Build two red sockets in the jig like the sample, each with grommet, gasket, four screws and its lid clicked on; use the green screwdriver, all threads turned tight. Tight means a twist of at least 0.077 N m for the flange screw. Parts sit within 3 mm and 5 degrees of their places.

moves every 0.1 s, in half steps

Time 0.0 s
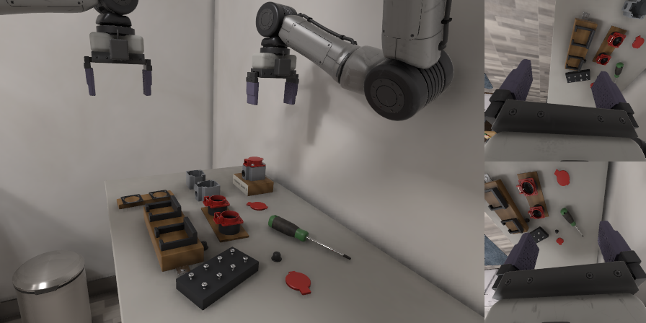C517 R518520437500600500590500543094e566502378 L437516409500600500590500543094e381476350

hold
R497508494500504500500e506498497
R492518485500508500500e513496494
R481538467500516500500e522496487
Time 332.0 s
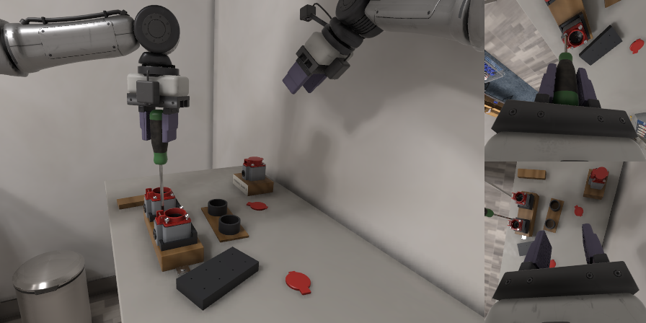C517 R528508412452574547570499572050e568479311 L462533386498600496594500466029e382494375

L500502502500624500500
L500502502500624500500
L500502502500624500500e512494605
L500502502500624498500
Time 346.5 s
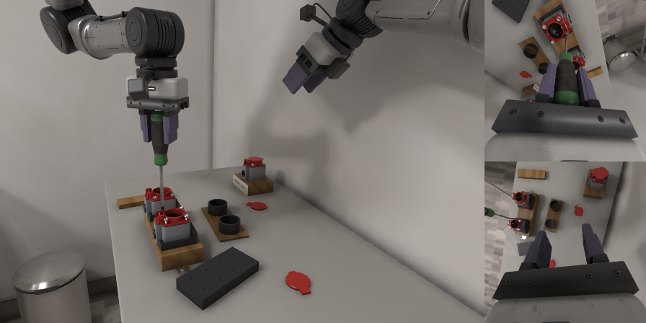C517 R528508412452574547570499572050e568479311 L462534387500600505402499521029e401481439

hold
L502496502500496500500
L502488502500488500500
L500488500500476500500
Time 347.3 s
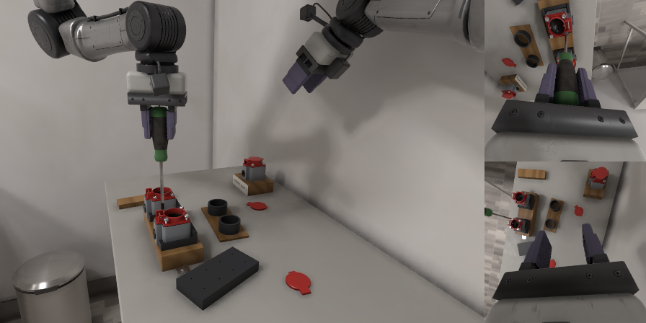C517 R528508412452574547570499572050e568479311 L462531387498600505401499484029e397484433

L498484498500394500500
L499488496502386500500
L503496495502386500500
L507500495502386500500
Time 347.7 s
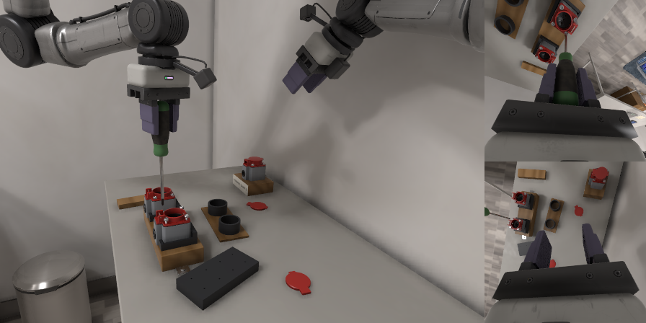C517 R528508412452574547570500572050e568479311 L462529387496600503434499425029e389490417

L511500494500388500500e487522417
L517500491500388500500e495520414
L521500491500388500500e500518407
L521500489502388500500e505514402
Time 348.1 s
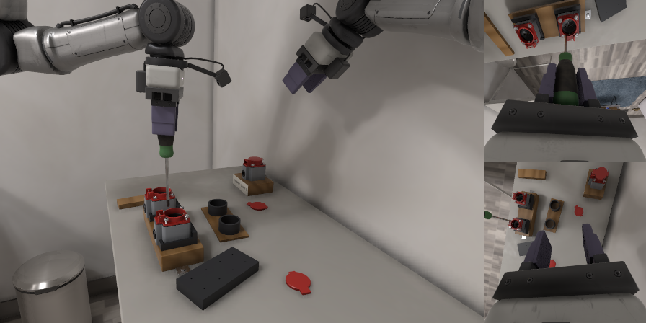C517 R528508412452574547570499572050e568479311 L465529386494600499510499400029e388495398

L523498490502388500500
L525498490500386500500
L525500490500386500500
L523500490502388500500
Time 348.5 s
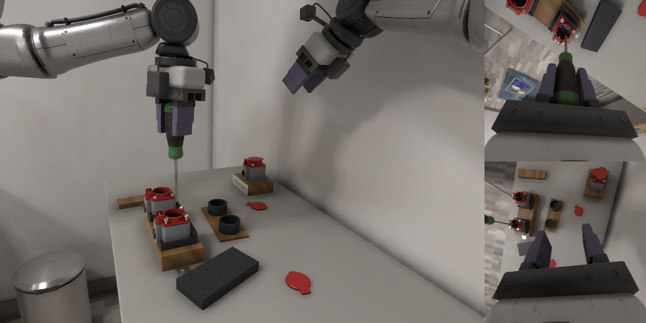C517 R528508412452574547570500572050e568479311 L470529383497600495586500448029e391496376

L523500490502388500500e527488397
L521498493502388500500e531482400
L517498495500388500500e535476398
L514498496500388498500e537468397
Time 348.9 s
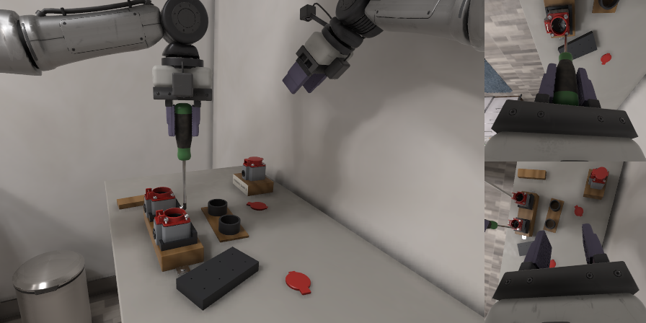C517 R528508412452574547570499572050e568479311 L474529382501600495596500527029e398492354

L510500499502388500500e541462399
L506502501502388500500e546456404
L502504502500388500500e544456416
L500504502500388500500e528468445
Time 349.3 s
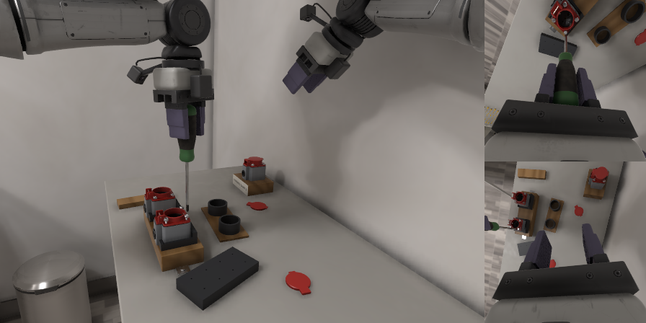C517 R528508412452574547570500572050e568479311 L476530382505600497546500589029e408484334

L500502502502394500500e516482471
L500502502502432500500
L500500500500474500500
hold
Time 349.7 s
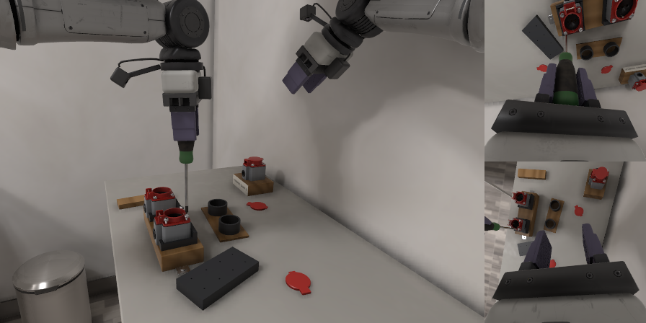C517 R528508412452574547570500572050e568479311 L475530382505600500497500600029e410481330

hold
L500508500500504500500
L500518500500516500500e485512520
L500514500500556498500e463530552
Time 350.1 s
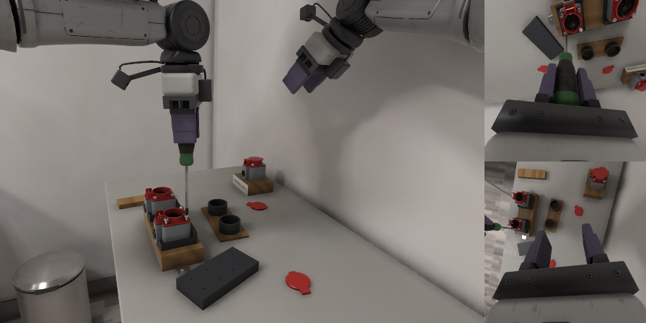C517 R528508412452574547570499572050e568479311 L476532382505600500502500600029e409482331

L500506498500598498500e448546581
L500506498500620498500
L500506498500626498500e452546610
L500506498500626498500
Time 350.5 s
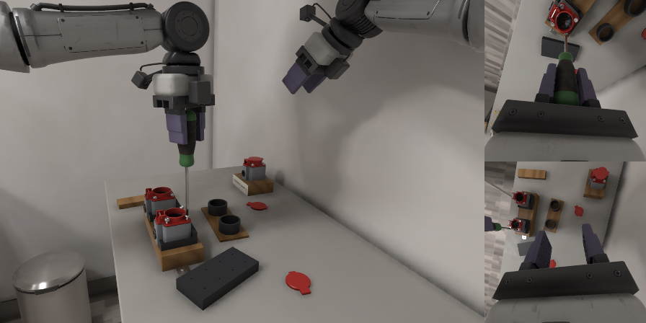C517 R528508412452574547570500572050e568479311 L476532382504600496571500570029e400491350

L498506498500626498500
L498506498500624498500e477524617
L498506498500624498500
L498504500500626500500
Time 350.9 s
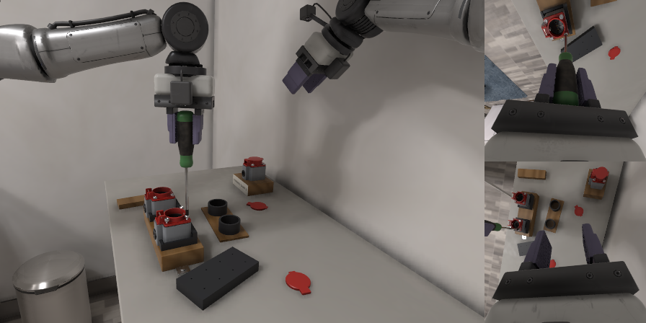C517 R528508412452574547570499572050e568479311 L475532381499600495599500488029e395497373

L498504500500626500500
L498504502500626500500e509500614
L496504503500626498500
L498504502498626498500
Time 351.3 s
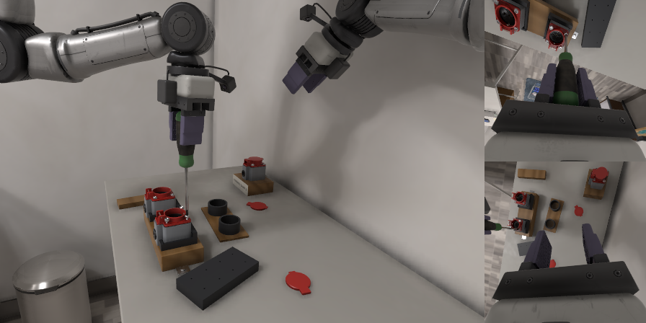C517 R528508412453574547570499572050e568479311 L475532382495600497553500415029e397497396

L498504502500626500500
L500504502500626500500e536480602
L500504502500626500500
L500504502500626500500
